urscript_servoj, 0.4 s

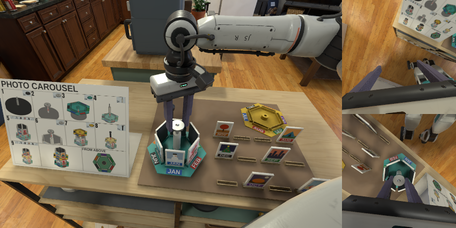R joints 99 47 -94 107 -83 90 63, 441 -203 981, 0 0 -100, 5 100 0, 41. L joints -15 132 29 95 131 -94 23, 403 362 1175, 0 0 -100, 0 -100 0, 128. Torso joints 376. Base. Head -26 44. Camera 144 -36 1349, 65 -32 -69, -44 -90 0
servoj([1.7286, 0.8140, -1.6449, 1.8668, -1.4537, 1.5790, 1.0972]) # right
rq_move(173) # right
servoj([-0.2610, 2.3000, 0.5056, 1.6662, 2.2834, -1.6322, 0.4038]) # left
rq_move(0) # left
set_torso([0.376])
set_base([0.000, 0.000, 0.0000])
set_head([-0.4545, 0.7670])

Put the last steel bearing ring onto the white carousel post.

servoj([1.6987, 0.8149, -1.6924, 1.8753, -1.4949, 1.5176, 1.1007]) # right
rq_move(190) # right
servoj([-0.2602, 2.3005, 0.5059, 1.6649, 2.2840, -1.6337, 0.4031]) # left
set_base([0.000, 0.000, 0.0001])
